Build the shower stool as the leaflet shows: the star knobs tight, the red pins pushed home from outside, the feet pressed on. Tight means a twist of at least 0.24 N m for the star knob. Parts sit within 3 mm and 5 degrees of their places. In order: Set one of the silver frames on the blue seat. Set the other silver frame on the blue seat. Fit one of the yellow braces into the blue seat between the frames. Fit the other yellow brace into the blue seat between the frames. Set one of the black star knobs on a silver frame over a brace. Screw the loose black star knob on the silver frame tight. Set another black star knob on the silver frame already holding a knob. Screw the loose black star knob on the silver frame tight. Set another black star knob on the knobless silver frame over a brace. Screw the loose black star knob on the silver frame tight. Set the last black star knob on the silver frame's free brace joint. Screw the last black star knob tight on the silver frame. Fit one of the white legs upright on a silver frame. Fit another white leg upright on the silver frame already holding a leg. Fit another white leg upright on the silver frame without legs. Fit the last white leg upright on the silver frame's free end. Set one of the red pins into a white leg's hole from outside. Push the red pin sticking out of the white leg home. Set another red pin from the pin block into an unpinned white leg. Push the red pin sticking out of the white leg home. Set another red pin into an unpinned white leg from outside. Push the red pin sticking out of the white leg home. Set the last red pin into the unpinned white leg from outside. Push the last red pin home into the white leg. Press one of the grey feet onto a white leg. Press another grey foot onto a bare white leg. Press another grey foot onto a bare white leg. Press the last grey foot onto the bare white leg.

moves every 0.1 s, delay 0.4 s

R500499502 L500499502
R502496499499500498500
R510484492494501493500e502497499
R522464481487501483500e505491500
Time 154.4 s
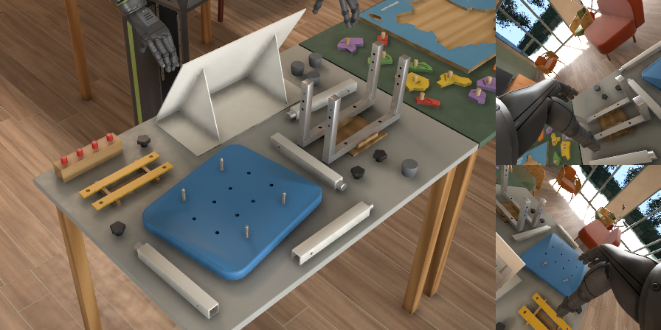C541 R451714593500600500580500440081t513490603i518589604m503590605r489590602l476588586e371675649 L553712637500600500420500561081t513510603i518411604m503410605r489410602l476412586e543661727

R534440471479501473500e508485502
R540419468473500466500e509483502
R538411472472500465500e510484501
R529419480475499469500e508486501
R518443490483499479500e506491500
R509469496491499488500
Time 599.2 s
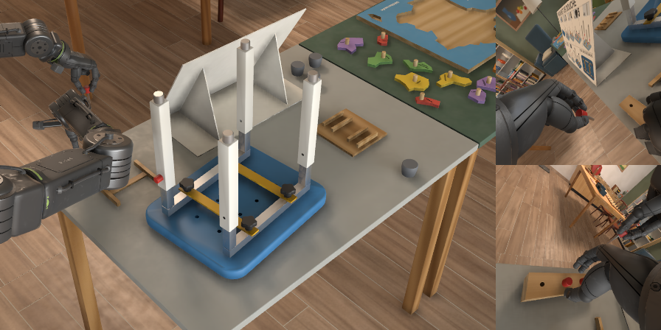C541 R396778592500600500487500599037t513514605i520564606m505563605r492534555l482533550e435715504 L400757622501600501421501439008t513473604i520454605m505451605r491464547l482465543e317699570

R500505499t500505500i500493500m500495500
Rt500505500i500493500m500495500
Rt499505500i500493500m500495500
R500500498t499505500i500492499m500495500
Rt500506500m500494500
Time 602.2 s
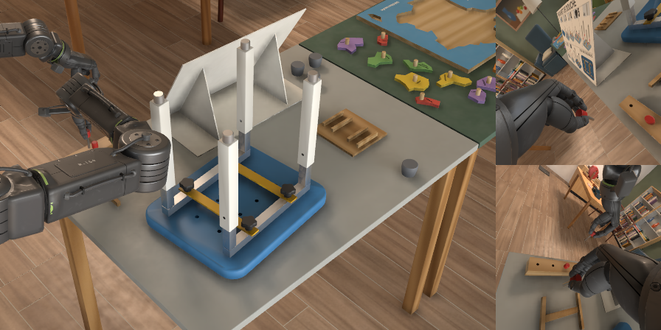C541 R406757577500600500486500599006t512528604i520544605m505550605r491535547l482535543e454706493 L400757622501600501421501439008t513473604i520454605m505451605r491464547l482465543e317699570

B504519484
B507533471
B510545461
B512553454
B514557451
B514558450
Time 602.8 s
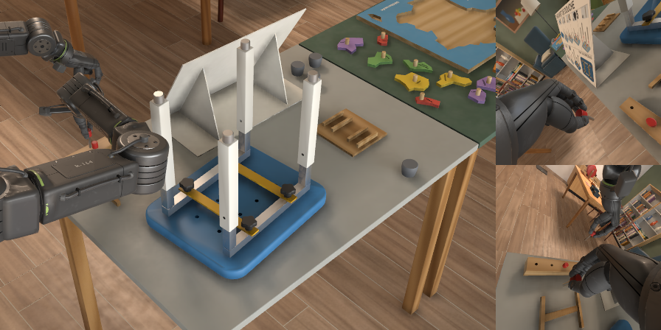C541 R407756578500600500489500599006t512528604i520544605m505550605r491536547l482535543e453706493 L402756622500600501419501441008t513473604i520454605m505451605r491464547l482465543e317699572

B513555452
B511548457
B509538466
B506526477
B503512489
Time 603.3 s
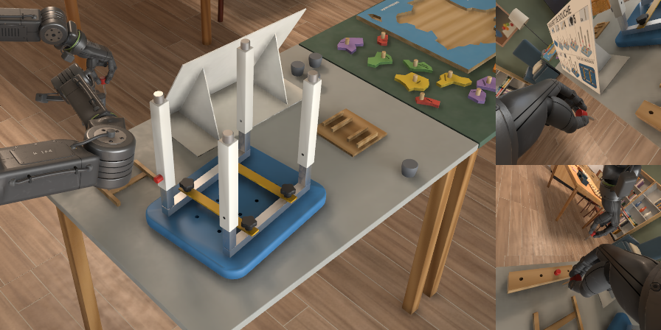C541 R407757587500600500505500600006t512528604i520544605m505550605r491536547l482535543e438706496 L408757632501600500411501455008t513473604i520454605m505451605r491464547l482465543e318699596

hold
hold
hold
hold
hold
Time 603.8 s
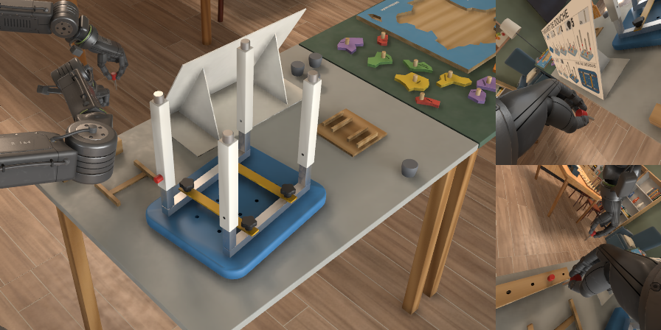C541 R408757593500600500515500599006t512528604i520544605m505550605r491536547l482535543e430706498 L415757637501600500406501465008t513473604i520454605m505451605r491464547l482465543e321699611

hold
hold
hold
Rt500514496i498494498m500491496r500501500
hold
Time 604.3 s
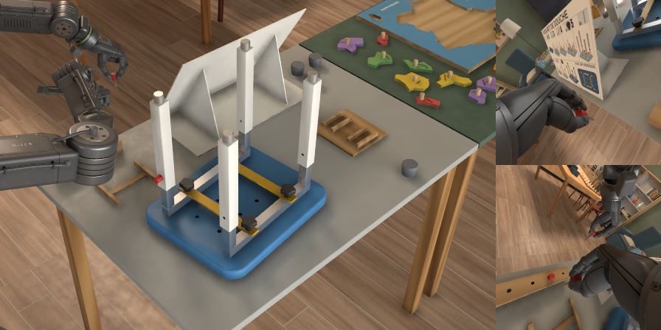C541 R408757592500600500515500599006t512528604i520544605m505550605r491536547l482535543e430706498 L415757637501600500407501465008t513473604i520454605m505451605r491464547l482465543e321699611

hold
hold
R502499488502498496500
R506500476504497492500
R510500460507495487500
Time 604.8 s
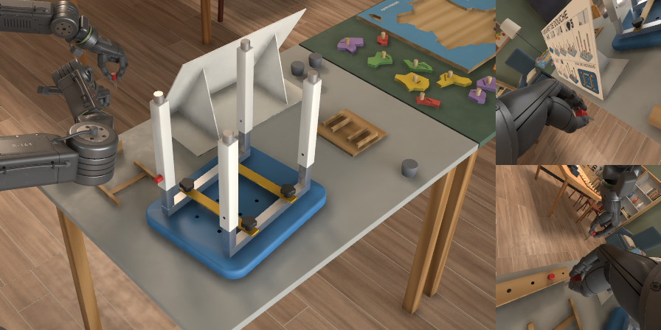C541 R408757592500600500515500599007t512528604i520544606m505550605r492536547l482535543e430706498 L415757636501600500407501465008t513473604i520454605m505451605r491464547l482465543e321699611

R513501449509493484500
R514501442510492481500
R515502439510491480500
R515502439510491480500e507502432
R515502439510491480500e502500430
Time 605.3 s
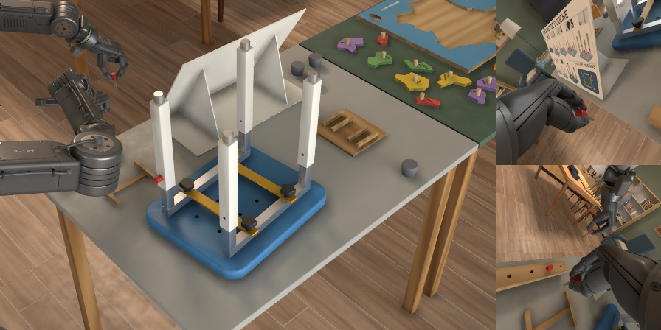C541 R411757584510599505511494599007t511528605i520543606m505550605r492536547l482535543e433706491 L415757637501600500406501465008t513473604i520454605m505451605r491464547l482465543e321699611

R516503440510492480500
R517503440510492480500
R520503442510492480500
R523503444510492480500
R526504446510492480500
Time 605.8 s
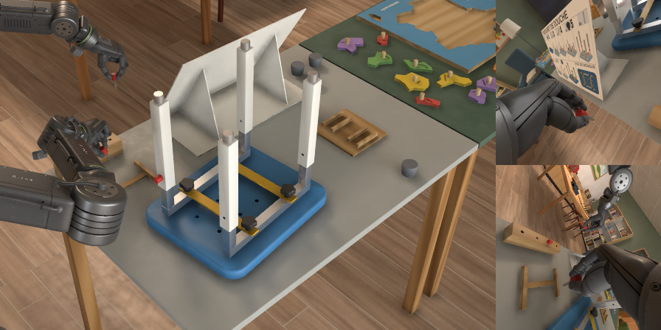C541 R419757560536590524494477597007t511528605i520543606m505550605r492536547l482535543e438708463 L415757636501600500406501465008t513473604i520454605m505451605r491464547l482465543e321699611

R529504448510492479500t502514495m500491495
R533504450510491479500
R536504453509491479500
R540505455509491479500
R542505457509491479500
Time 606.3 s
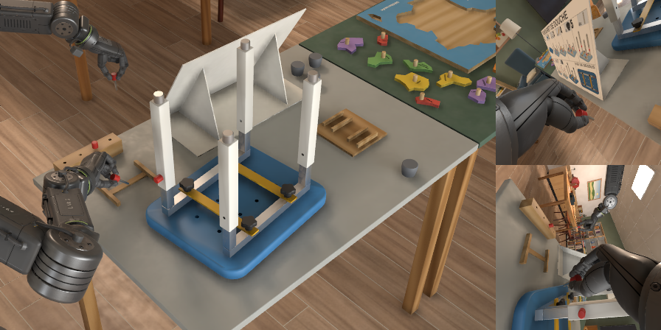C541 R429758537556572542475466591007t511528605i520543606m505550605r492536547l482535543e431707432 L415757636501600500406501465008t513473604i520454605m505451605r491464547l482465543e321699611

R543505458510491479500
R543504459510491480500
R543504460510491480500
R544504461510491480500
R544504462510491480500e507514513
